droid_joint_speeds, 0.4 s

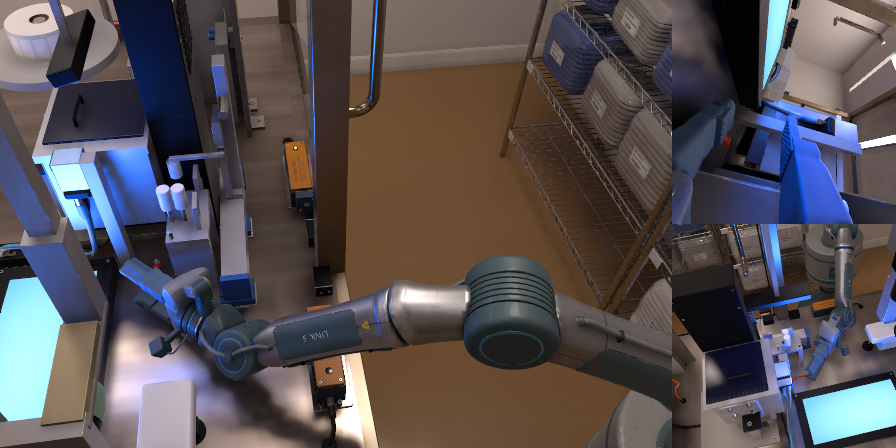R joints 17 62 60 -136 41 -127, 898 -381 87, 72 -70 -1, 2 1 100, 59. Torso joints 79. Camera 660 264 848, -10 -67 -73, -99 14 0

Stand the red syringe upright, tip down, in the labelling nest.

[0.00, -0.11, 0.19, -0.22, -0.08, 0.21, 0.31, 0.000]
